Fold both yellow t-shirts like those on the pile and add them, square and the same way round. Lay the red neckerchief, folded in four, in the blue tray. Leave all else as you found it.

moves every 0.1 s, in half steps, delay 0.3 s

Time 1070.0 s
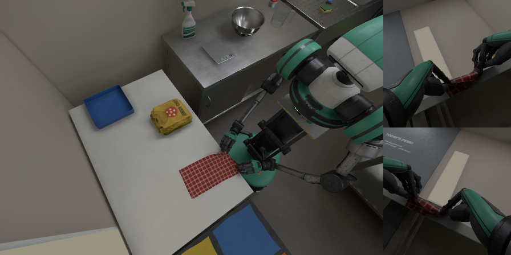C564 R570777345454537419473407474000t513558619i524543623m504573624r487555621l473558609e640737445 L583775322407535489533593514003t509454623i517447626m504425624r488444621l472439609e683723292

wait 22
Rr500501500
Rt504500499i496497498m500498500r500502500l500502500 Lt507487495i503514495m500503501r500499500l500499500
R500498500t503486504i497509502m500493501r500506501l500505500 L500498500t506501499i504502498m500508501r499496501l500497500
Rt503479505i499516502m500491501r500508501l500506500 Lt505513501i502493500m500511501r499494501l500496500
Rt503477505i500516502m500492500l500505500 Lt504515501i500488500m500509500r500494501
Ri501513502m500495500 Lt504514502i500488500r500497500
Rt502489502i499510501 Lt501505501i500495500
Ri499505501r500501500
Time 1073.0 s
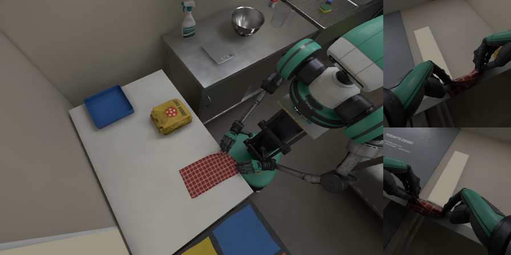C564 R570777345454537419473407474003t513542622i521554624m504565625r487562622l472564609e640737445 L583774322407535489533593514011t514465624i521442626m504436625r487438622l472436609e683722292

Lt499499500i500501500
R500498500 L500498500t499499500
L500496500
R500496500i500499500
hold
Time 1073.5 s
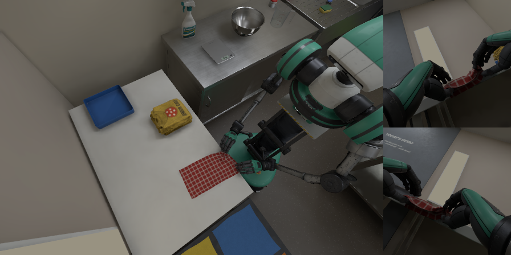C564 R570777345454537419473407474017t515531624i521563626m504562625r487563622l472565609e640737445 L583774322407535489533593514018t515470625i521437626m504437625r487437622l472435609e683722292

R502498500 L502498502
R506498504 L504498504
R510498506 L508498506
R512498508 L512500508
R514498510 L514500508
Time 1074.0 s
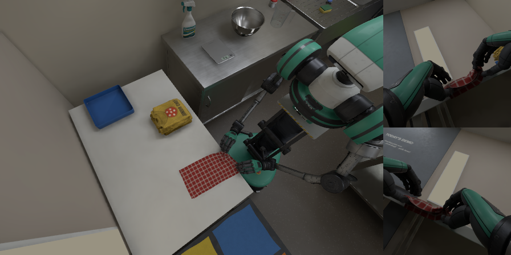C564 R570777346454537419473407474017t515531624i521563626m504562625r487563622l472565609e640737445 L584774322407535489533593514017t515469625i521437626m504437625r487437622l472435609e683722292

R514500510 L514500508
R514500508 L512498508
R514500508 L512498510
R512498508e499496516 L510498508
R508498506e493496516 L508500506
